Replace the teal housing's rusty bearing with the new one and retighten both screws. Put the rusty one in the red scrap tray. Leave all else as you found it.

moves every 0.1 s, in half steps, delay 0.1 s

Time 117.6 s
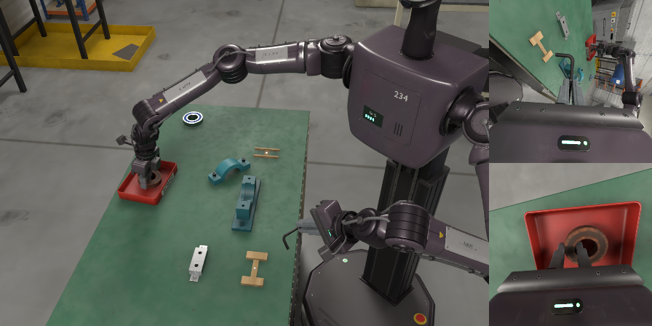C541 R404770534483599499529505596022e482673557 L520716436441558556461419543006e626709399

hold
hold
hold
R506496499
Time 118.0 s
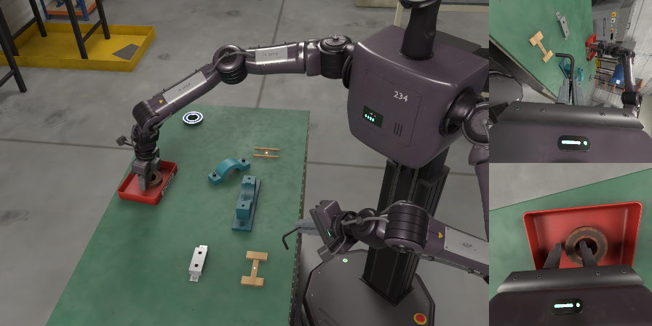C541 R404771534483599500529505596036e482674557 L520716436441558556461419543006e626709399

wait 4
R504496502
hold
hold
hold
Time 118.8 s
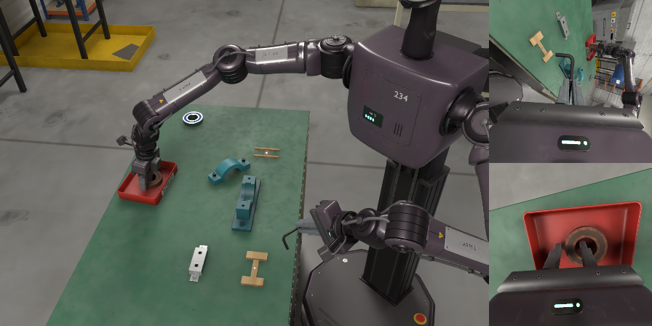C541 R404771534483599500529505596036e482674557 L520716436441558556461419543006e626709399

R504484500
R504472502
R507458509
R512450521500502500500
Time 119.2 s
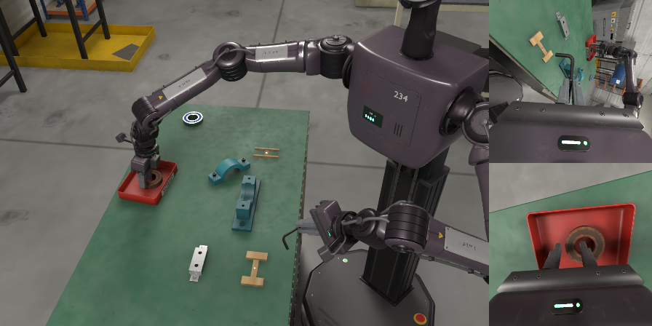C541 R404767535483599500529505596036e482672558 L520716436441558556461419543006e626709399

R518456545498506498500
R526468568498510496500
R532480591499512494500
R538490607499514494500
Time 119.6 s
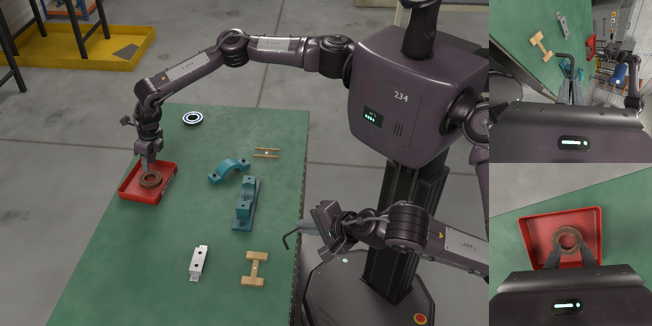C541 R408759547485599500534506594036e485667570 L520716436441558557461419543006e626709399

R540494613497514494500
R540492613497514492500
R540490613499514492500
R538488613499516494500
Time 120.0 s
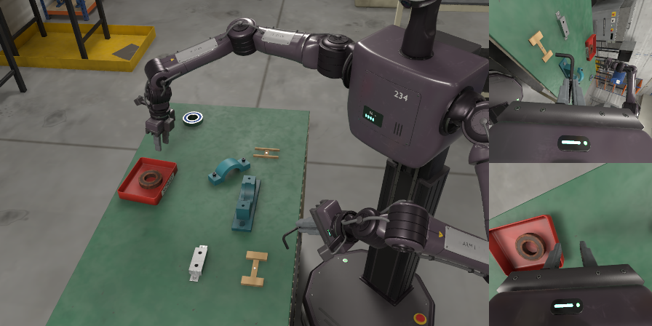C541 R416758572490600500544505589036e492666586 L520716436441558556461419543006e626709399

R540490615499516494500
R540494615499514494500
R539502615499514494500
R538508611499514494500
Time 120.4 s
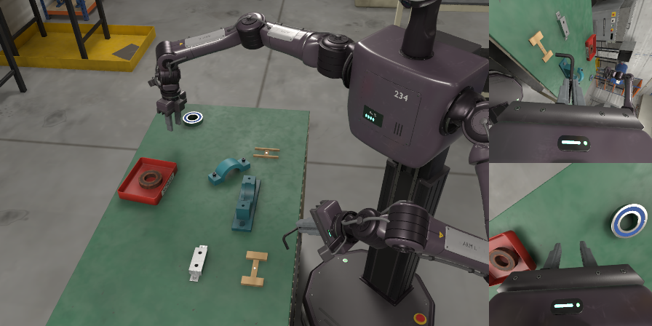C541 R425757598495600500555503584036e499667596 L520716436441558556461419543006e626709399

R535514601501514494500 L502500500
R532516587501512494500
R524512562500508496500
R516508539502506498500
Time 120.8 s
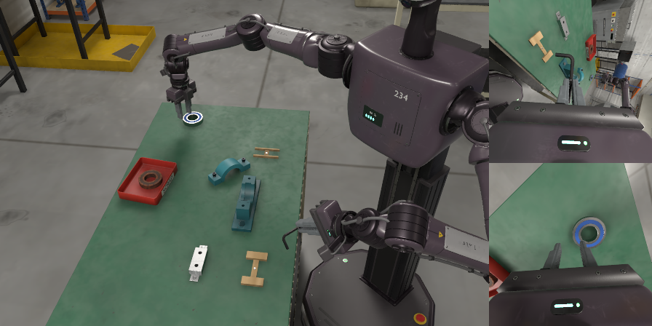C541 R431760619500600500563500578036e500668596 L520716436441558556461419543006e626709399

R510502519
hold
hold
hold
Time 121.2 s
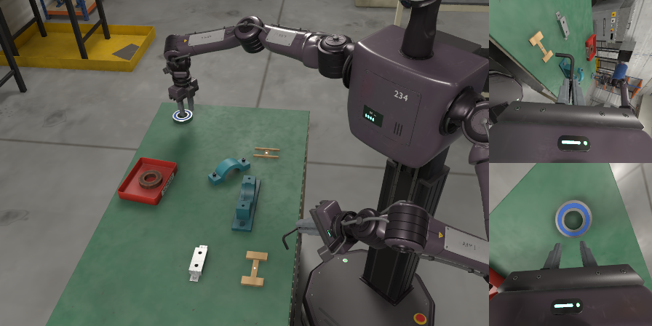C541 R432761623500600500564499577036e498669595 L520716436441558556461419543006e626709399

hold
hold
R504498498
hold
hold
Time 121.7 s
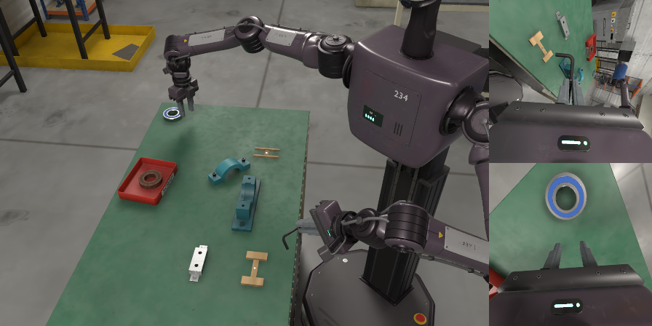C541 R432761623500600501564499577036e498669595 L520716436441558556461419543006e626709399

hold
R499492484498486500500
R491484465498470500500
R478474440500450500500
R469466418500432500500
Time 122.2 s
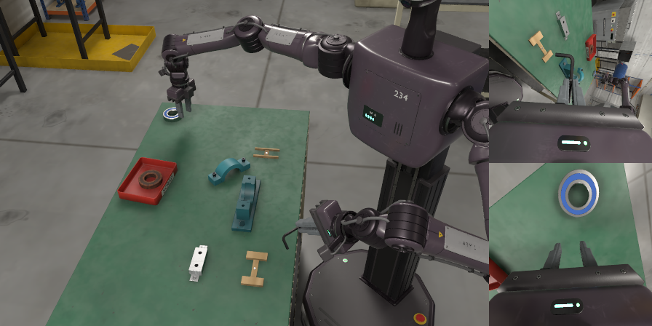C541 R430759618500600500551500586036e498669594 L520716436441558556461419543006e626709399

R463460401500418500500
R460458393500408500500
R460456391500404500500
R460456393500408500500
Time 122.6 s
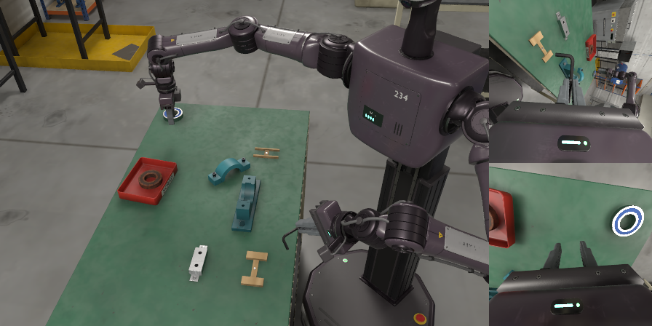C541 R421751596500600500488500599036e493666588 L520716436441558556461419543006e626709399

R463460401498414500500
R468464413498424500500
R478472436500442500500
R488482457500464500500
